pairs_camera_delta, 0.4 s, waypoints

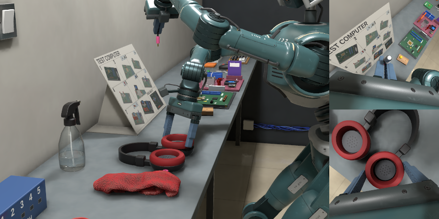R 39 89 1448, -23 97 8, -61 -20 77, 99. L -25 -280 1661, -17 59 79, 96 -9 26, 4. Base. Camera 510, -1 -97 -26

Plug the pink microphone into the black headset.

R: position x=+0 y=+17 z=+5 rotation rx=+0.0 ry=+0.0 rz=+0.1 grip=-19 | L: position x=+1 y=+0 z=+0 grip=-4 | base forward=+0 left=-1 turn_left=+0.0
